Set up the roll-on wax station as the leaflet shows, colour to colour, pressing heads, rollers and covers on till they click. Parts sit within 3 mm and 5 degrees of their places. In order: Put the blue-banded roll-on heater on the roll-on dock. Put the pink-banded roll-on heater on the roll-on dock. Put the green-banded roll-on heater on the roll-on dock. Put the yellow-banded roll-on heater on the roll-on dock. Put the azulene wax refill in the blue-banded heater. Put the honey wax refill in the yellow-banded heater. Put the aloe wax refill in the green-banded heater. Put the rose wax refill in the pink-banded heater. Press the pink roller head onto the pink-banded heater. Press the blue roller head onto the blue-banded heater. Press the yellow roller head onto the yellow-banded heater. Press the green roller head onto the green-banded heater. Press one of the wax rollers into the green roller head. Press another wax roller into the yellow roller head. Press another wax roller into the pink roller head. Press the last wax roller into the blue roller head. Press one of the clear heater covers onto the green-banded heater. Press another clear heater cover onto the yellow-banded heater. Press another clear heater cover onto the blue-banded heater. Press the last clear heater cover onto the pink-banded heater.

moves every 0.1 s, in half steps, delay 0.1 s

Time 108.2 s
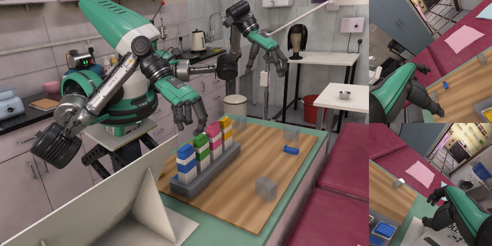C524 R497572408501600498580498440038t515520625i524573625m506573626r490541566l479539559e411576404 L561559478500600500420500560096t515512623i524395624m506394625r489460571l478462564e541569555

R498496501 L500502500500498500500t500498501i500505501m500502500r501499495l501499495
R493474498 L508518499500486500500t500493501i500511501m500508500e501500508
R487448492e497460497 L518538496500474500500t500489501i500514501m500512500e501500515
R472426482502500499500e480438497 L521550495500464500500t500488501i500512500m500512500e502494518
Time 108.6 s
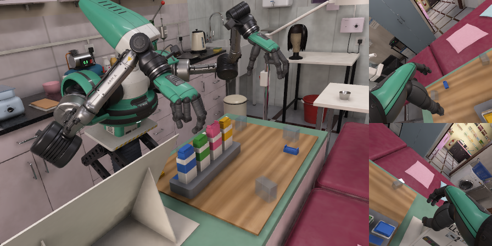C524 R496569407501600498580498440038t515520625i524573625m506573626r490541566l479539559e412575404 L562561478500600500416500555092t515508624i524403626m506399625r490459567l479461560e541569555

R456416471503500501500e468434499 L523554494500462500500t500487500i500511500m500512500e502490518
R449414465503500501500e468438501 L523554494499460498500t500488500i500511500m500512500e500490513
R450422467503500501500e468444505 L523556494499460498500t500488500i500511500m500512500e500502500
R462450475e473466503 L523556494500460500500t500489500i500504500m500511500
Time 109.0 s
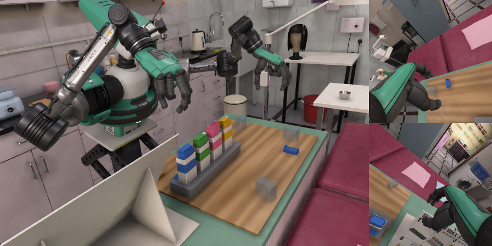C524 R487552401500600499580500440038t515520625i524573625m506573626r490541566l479539559e406562404 L567573476500600499404500530062t515493624i524417626m506414625r490459566l479461559e541567558

R474478481e484486502 L523558494500462500500t500496500i500504500m500505500
R488496489e487496500 L523556494500462500500t500497500m500504500
Re494500500 L523556494500460500500t500501500i500501500m500501500
L523556494502460499500t500492499i500504499m500505499r500500498l500500499
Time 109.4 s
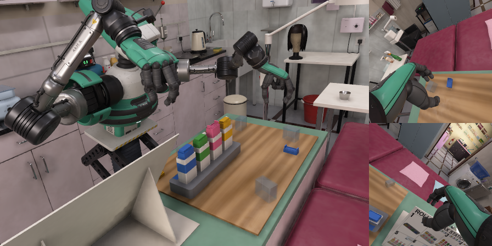C524 R482547398500600500580500440038t515520625i524573625m506573626r490541566l479539559e402557404 L573587475500600499400500498048t515486624i524423626m506422625r490459566l479461559e541571554

R501498502 L523556494502460499500t500498500i500501500m500501500r499500500l500501500
L521558495500462500500t500493499i500504499m500504499r500500499l500500499
L523556494500462500500t500502500i500499500m500499500r500500501l500500501
L523554494500462500500i500499500
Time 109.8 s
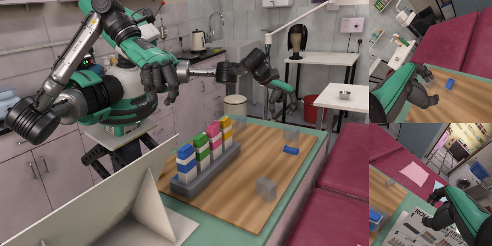C524 R482547398500600500580500440038t515520625i524573625m506573626r490541566l479539559e402557404 L577597474500600500404500473041t515481624i524425625m506425625r490460565l479461559e539574549

L523556494500460500500
L521556495500460500500
L523556494501460497500
L521556495502462499500
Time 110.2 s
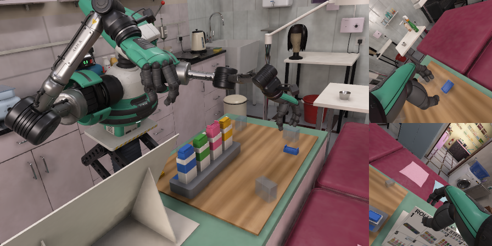C524 R482547398500600500580500440038t515520625i524573625m506573626r490541566l479539559e402557404 L583610472500600500417500444045t515483624i524424625m506424625r490460566l479461560e536579538

L521556495500462500500
L518552496499468498500
L512546498499478498500
L504528501499488498500
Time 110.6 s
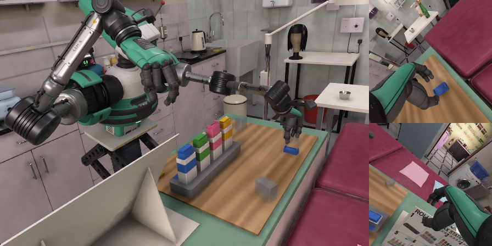C524 R482547398500600500580500440038t515520625i524573625m506573626r490541566l479539559e402557404 L586621471500600500431500427045t515483624i524424625m506424625r490460566l479461560e532580530

hold
L500500500
hold
hold
hold
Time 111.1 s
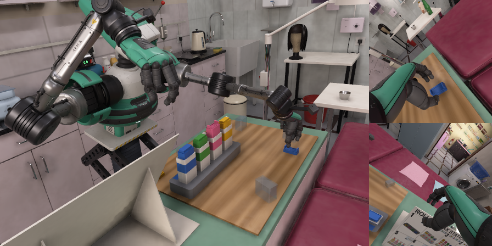C524 R482547398500600500580500440038t515520625i524573625m506573626r490541566l479539559e402557404 L587623471500600500434500425045t515483624i524424625m506424625r490460566l479461560e530581528

hold
L500506500501500502500
L499512498
L499520498
L500526500
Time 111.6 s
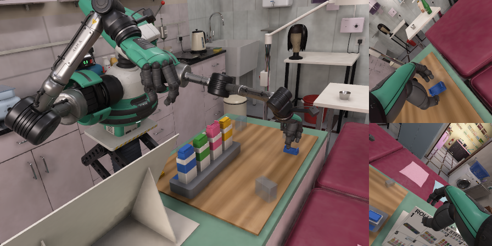C524 R482547398500600500580500440038t515520625i524573625m506573626r490541566l479539559e402557404 L587625471500600500434500425045t515483624i524424625m506424625r490460566l479461560e530582527

L499530503
L498528501t500497500i500502500m500502500
L500518500t500495500i500505500m500504500
L500508500
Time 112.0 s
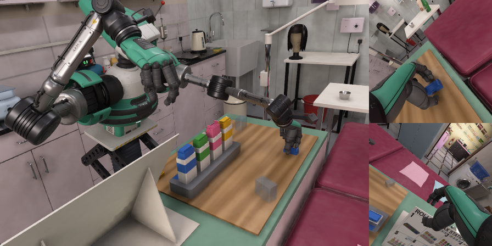C524 R482547398500600500580500440038t515520625i524573625m506573626r490541566l479539559e402557404 L587631471499600500434500425041t515481624i524426625m506426625r490460566l479461560e529584527

Lt500496500i500504500m500504500
Li500501500m500501500
Lt500492498i499504499m500503499r500500497l500500498
Lt500497500i500504500m500503500r499500500l500500499
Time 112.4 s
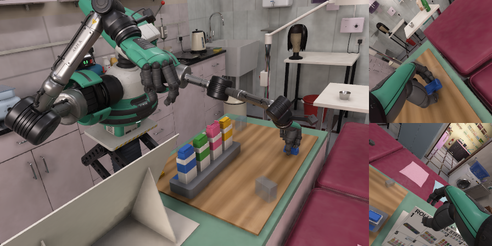C524 R482547398500600500580500440038t515520625i524573625m506573626r490541566l479539559e402557404 L587631471500600500434500425032t515476624i524429625m506429625r490460566l479461559e529584527

Lt500493501i500509501m500509501l501500500
Lt500495501r500500501l500500501
Lt500493499i500503499m500503499r500500499l501500500
Lt501484495i499506497m500505497r500500497l500500497
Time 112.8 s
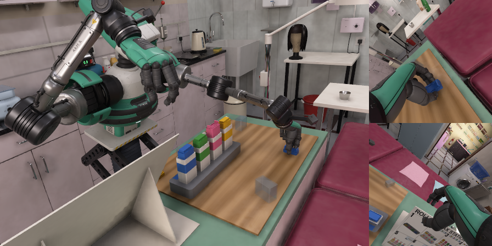C524 R482547398500600500580500440038t515520625i524573625m506573626r490541566l479539559e402557404 L587631471500600500434500425023t515473625i524435626m506435626r490460566l479461559e529584527

Lt502478492i498509496m500508495
Lt502480493r500500497l501500497
Lt502480493i498512496m500511496r500500497l501499498
Ll501499498
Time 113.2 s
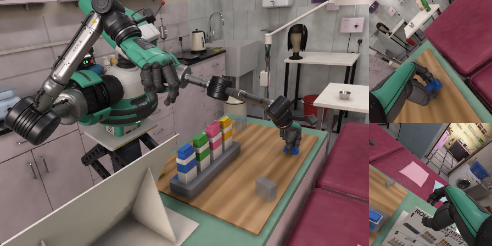C524 R482547398500600500580500440038t515520625i524573625m506573626r490541566l479539559e402557404 L587631471500600500434500425021t516470624i523434625m506434625r490460562l479461556e529584527

Lr500500497l500500498
L500496500i499512497l500500498
L495474498500504500500r500499497l500500498e510488509
L485452493500508500500e512480517
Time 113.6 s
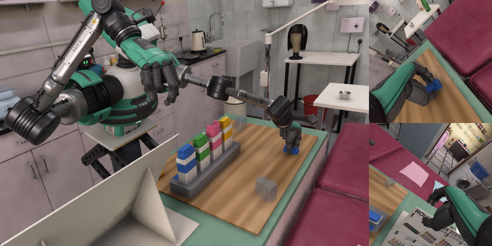C524 R482547398500600500580500440038t515520625i524573625m506573626r490541566l479539559e402557404 L587631471499600500434500425021t516470624i523435625m507435625r490460559l479460554e529584527

L461444484500520500500r500499498l500499498
L438446473500530500500
L422456466500536500500e512496523
L419462463500538500500t502479493r500499499l500499499e512482517
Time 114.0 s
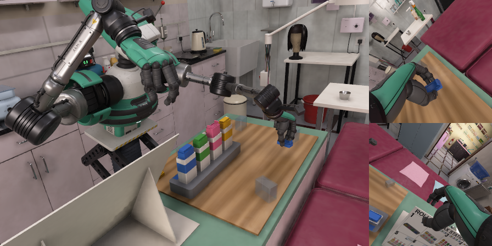C524 R482547398500600500580500440038t515520625i524573625m506573626r490541566l479539559e402558404 L577620467500600500422500437021t516470624i524435625m507435625r490459557l478459552e532582531

L416464462500538500500e510472511
L417464463501538502500e506470504
L416464462501538502500m499510496r499499499e501472497
L416462462499538503500e500460494
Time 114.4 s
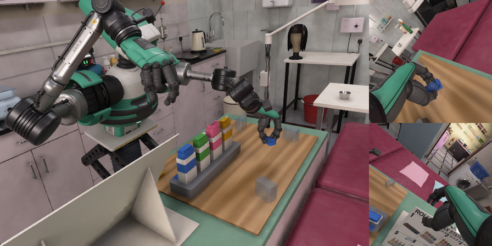C524 R482547398500600500580500440038t515520625i524573625m506573626r490541566l479539559e402558404 L560612460501600500408501461021t516470624i524435625m507435625r490458556l478458551e534577534

L416464462498536501500e499444492
L416462462500536500500e495432493
L416464462501538502500e491430486
L416462462499538503500e485424486
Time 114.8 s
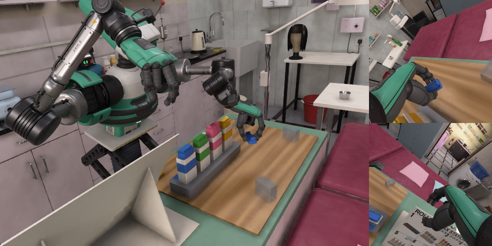C524 R482547398500600500580500440038t515520625i524573625m506573626r490541566l479539559e402558404 L540604451501600500400501490021t516470624i524435625m506435625r489457556l478458551e533563532

L417464463499538503500e480428486
L417460463500538500500e476442479
L415464464500536500500
L416464462498536501500
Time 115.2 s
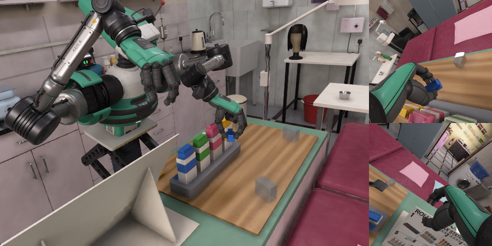C524 R482547398500600500580500440038t515520625i524573625m506573626r490541566l479539559e402557404 L525598444501600500401501514021t516470624i524435625m506435625r489457556l478458551e530553529

L417464463499538503500
L419464463500538500500
L417464463500538500500e474480473
L417468463500536500500e470482470
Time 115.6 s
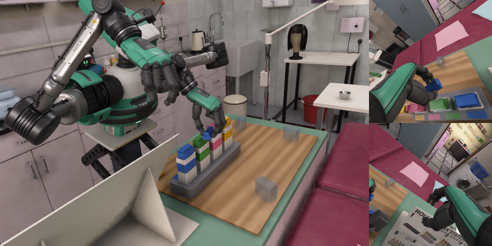C524 R483547398500600500580500440038t515520625i524573625m506573626r490541566l479539559e402557404 L507590437500600500408500540021t516470624i524435625m506435625r489457556l478458551e525550523

L422482466498534501500e476494473
L432498471498530501500e479498476
L457522481498518501500
L482532491500508500500
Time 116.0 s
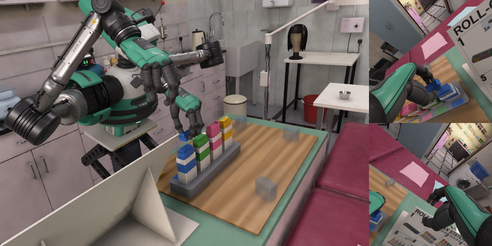C524 R482547398500600500580500440038t515520625i524573625m506573626r490541566l479539559e402558404 L492588430500600500420500560021t516470624i524435625m506435625r489457556l478458551e520547518

L497526499
hold
hold
hold
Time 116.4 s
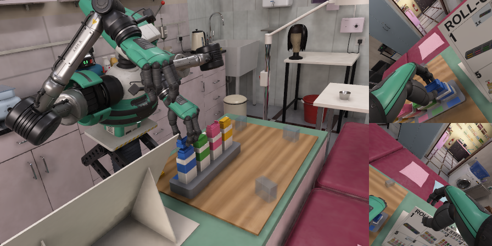C524 R482547398500600500580500440038t515520625i524573625m506573626r490541566l479539559e402558404 L491592430500600500421500561021t516470624i524435625m506435625r489457556l478458551e519549516

L501504502498496501500
L501510502497492499500
L501512502
L500512500500496500500
L500510500
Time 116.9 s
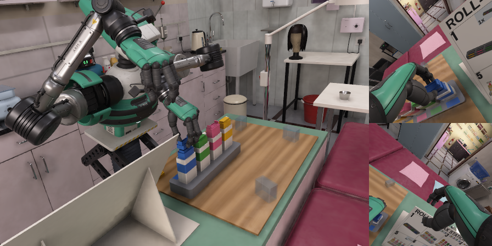C524 R482547398500600500580500440038t515520625i524573625m506573626r490541566l479539559e402558404 L491594430501600499419501558021t516470624i524435625m506435625r489457556l478458551e519550516

L500510500
L501510502
L501512502
L500516500
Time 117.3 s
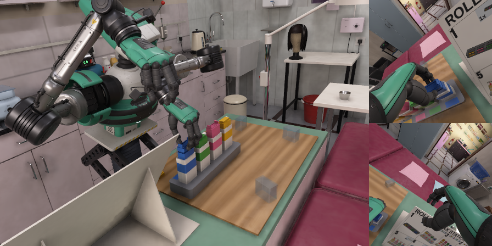C524 R482547398500600500580500440038t515520625i524573625m506573626r490541566l479539559e402558404 L491596430500600499418501558021t516470624i524435625m506435625r489457556l478458551e519551516

L500522500
L500526500
L500530500
L500530500
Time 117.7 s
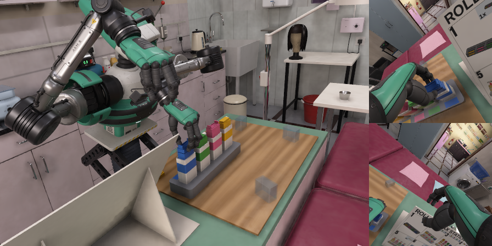C524 R482547399500600500580500440038t515520625i524573625m506573626r490541566l479539559e402558404 L491598430500600498418502558021t516470624i524435625m506435624r489457556l478458551e520552516

L500528500
hold
hold
L500516500
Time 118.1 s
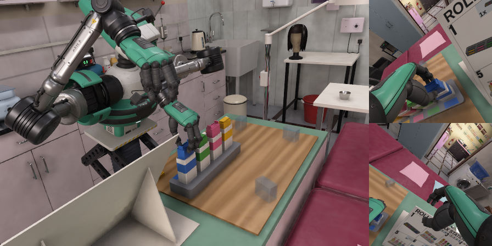C524 R482547399500600500580500440038t515520625i524573625m506573626r490541566l479539559e402558404 L491598430501600497418502558020t515471624i523436625m506436623r489457556l478458551e520552516

L499504503
L498498501
L500492500
hold
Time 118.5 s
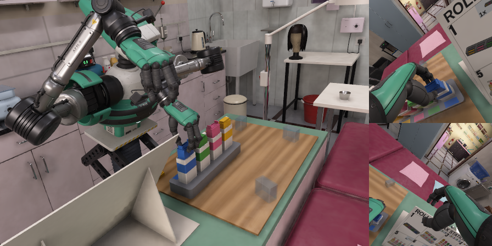C524 R482547398500600500580500440038t515520625i524573625m506573626r490541566l479539559e402558404 L491598430500600499418501558021t515471624i523435625m506435624r489457556l478458551e520552516

L499494503
hold
hold
L500498500
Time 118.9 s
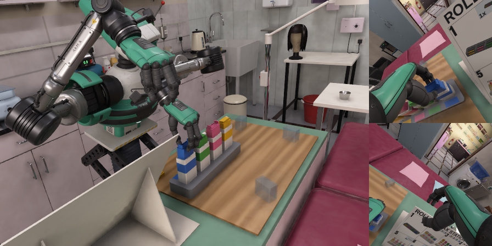C524 R482547398500600500580500440038t515520625i524573625m506573626r490541566l479539559e402558404 L491597430500600499418501558021t515471624i523435625m506435624r489457556l478458551e520552516

hold
L500498500
hold
L500498500
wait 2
L498500501500502500500t501489497i499505498m500505498
L498500501500504500500t500501500i500501500m500501500
Li500499500m500499500
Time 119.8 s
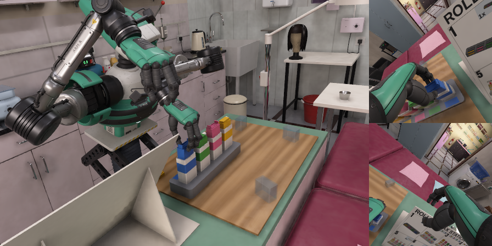C524 R482547398500600500580500440038t515520625i524573625m506573626r490541566l479539559e402558404 L491597430500600499419501558022t516471624i523435625m506435624r489457556l478458551e520552516

L501500502500502500500t500501500i500498500m500498500
Lt500501500i500497500m500497500
Lt500502500i500497500m500497500
Lt500507500i500494500m500493500r500500503l500501503
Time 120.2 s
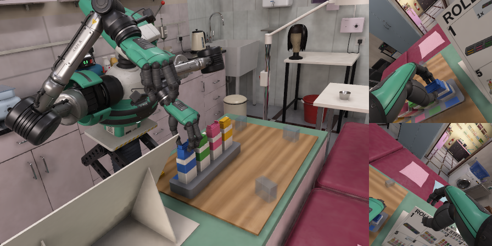C524 R482547398500600500580500440038t515520625i524573625m506573626r490541566l479539559e402558404 L491597430500600499420501560026t516474624i523432625m506433624r489457556l478458551e520552516

Lm500495501r500501504
Li500496500r500502507l501502506
L500496500l501501503
L500484500r500500504l500500503e496486501
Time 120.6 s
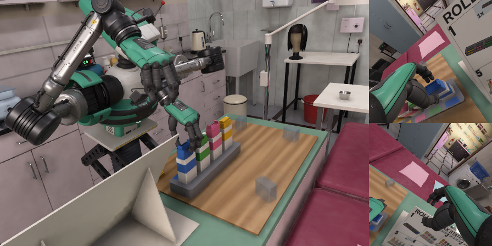C524 R482547398500600500580500440038t515520625i524573625m506573626r490541566l479539559e402558404 L491597430500600499420501559038t515480624i523427625m506427625r490459562l478460556e520552516

L500468500m500499500r500500502l500500502
L498446501r500500502
L498432501
L498450501r500500502l501500501
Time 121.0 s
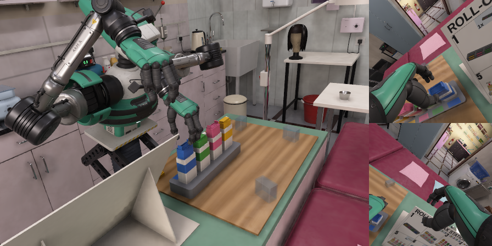C524 R482547398500600500580500440038t515520625i524573625m506573626r490541566l479539559e402558404 L491589430500600499420501559039t515480624i524427625m506426625r490459564l478460558e519549517

hold
hold
Ll500501501
L501500502
hold
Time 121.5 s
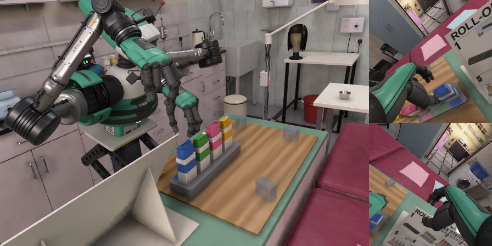C524 R482547398500600500580500440038t515520625i524573625m506573626r490541566l479539559e402558404 L491585430500600499420501560039t515480624i524427625m506426625r490459566l478461559e518546517

B497499500
B488496500
B475491500
B462486500
B452483500
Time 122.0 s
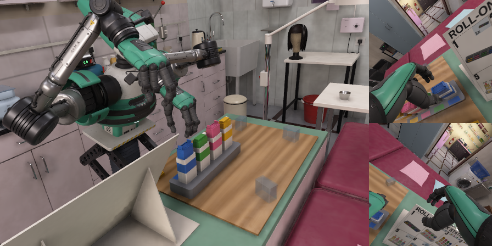C524 R479548399499600500580501440038t515520625i524573625m506573626r490541566l479539559e397558406 L488585431500600499420500559039t515480624i524427625m506426625r490459566l478461560e513546518

B446481500
B444480501
B445480501
B449482500
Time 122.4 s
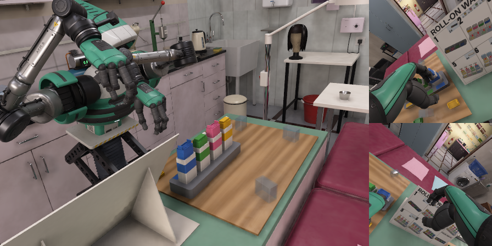C524 R455547407500600500580500440038t515520625i524573625m506573626r490541566l479539559e375558412 L464584438501600499420501559039t515480624i524427625m506426625r490459566l478461560e491546525

B457485500
B468489500
B481493500
hold
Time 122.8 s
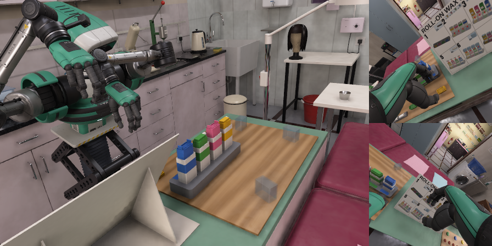C524 R435547413500600500580499440038t515520625i524573625m506573626r490541566l479539559e355558418 L444584445501600499420502559039t515480624i524427625m506426625r490459566l478461560e471546531

hold
hold
hold
hold
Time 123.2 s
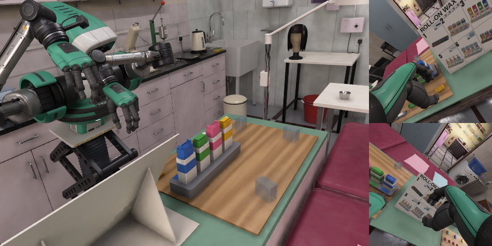C524 R436548412500600500580500440038t515520625i524573625m506573626r490541566l479539559e355558418 L445585444500600499419501559039t515480624i524427625m506426625r490459566l478461560e471546531

hold
hold
hold
hold
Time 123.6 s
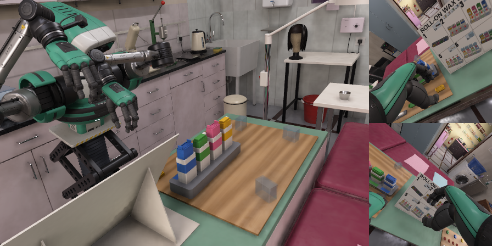C524 R435547413500600500580500440038t515520625i524573625m506573626r490541566l479539559e355558418 L444584445500600499420501559039t515480624i524427625m506426625r490459566l478461560e471546531

hold
L511520502t500502500i500497500m500498500
L527546503m500497500
L542572506i500497500
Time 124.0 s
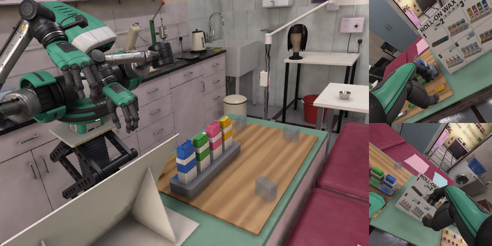C524 R435547413500600500580500440038t515520625i524573625m506573626r490541566l479539559e355558418 L445586445501600499420501559040t515481624i524426625m506426625r490459566l478461560e472547532

L549584506m500499500
L551590507t500501500e529538522
L551590507502500499500e524536521
L548586509e521538518
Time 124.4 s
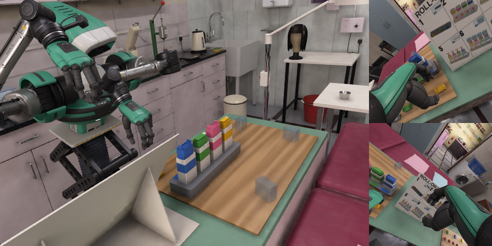C524 R436547413500600500580500440038t515520625i524573625m506573626r490541566l479539559e355558418 L454603446500600499420501559044t515482624i524423625m506423625r490459566l478461560e478555535

L541576507e516536516
L529564505e513532512
L518546502e506520504
L507528502
